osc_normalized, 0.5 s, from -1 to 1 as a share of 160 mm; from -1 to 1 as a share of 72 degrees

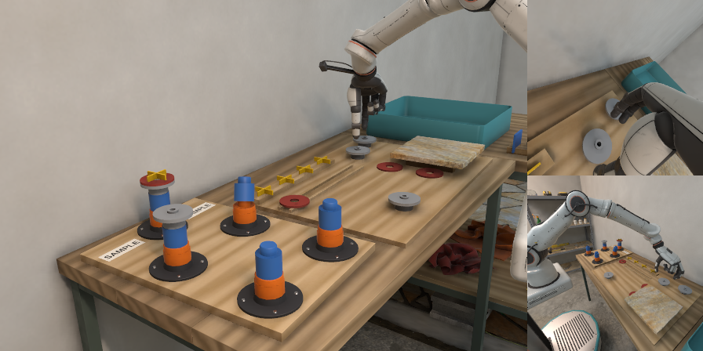R 683 -471 931, 0 2 -100, 23 -97 -2, 95, tips 22 8 177, 34 125 178, 9 124 178, -14 57 94, -30 55 85. Base. Camera 151 1050 1355, 47 -81 -34, -87 -49 -4

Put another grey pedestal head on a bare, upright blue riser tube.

[-0.001, -0.032, -0.159, -0.003, 0.001, -0.004, -0.41, 0.000, 0.000, 0.000, 0.000, 0.000, 0.000, 0.000, 0.000, 0.000, 0.000, 0.000, 0.000, 0.000, 0.000, 0.000, 0.000, 0.000, 0.000]
